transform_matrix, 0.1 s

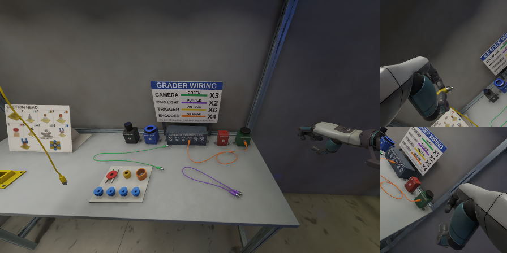R 628 -502 1102, 41 -1 -91, 81 46 36, 16, tips 24 32 133, 25 84 135, 8 54 92. L 535 509 1580, 31 20 -93, -95 13 -29, 0, tips 24 -44 133, 27 -71 135, 9 -55 79. Base. Camera 187 3 1491, 82 3 -57, 4 -100 0
right matrix: -0.419 0.808 0.413 0.628 0.887 0.462 -0.005 -0.502 -0.195 0.364 -0.911 1.102; gripper: 0.016; thumb: 0.024 0.032 0.133; index: 0.025 0.084 0.135; middle: 0.008 0.054 0.092
left matrix: -0.066 -0.947 0.315 0.535 -0.971 0.134 0.199 0.509 -0.230 -0.292 -0.928 1.580; gripper: 0.000; thumb: 0.024 -0.044 0.133; index: 0.027 -0.071 0.135; middle: 0.009 -0.055 0.079
base: 0.000 0.000 0.000

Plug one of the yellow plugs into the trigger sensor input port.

right gripper: 0.017; thumb: 0.024 0.033 0.133; index: 0.026 0.084 0.135; middle: 0.008 0.054 0.093
left matrix: -0.066 -0.947 0.315 0.535 -0.971 0.134 0.199 0.509 -0.231 -0.293 -0.928 1.580; thumb: 0.026 -0.054 0.128; index: 0.029 -0.060 0.128
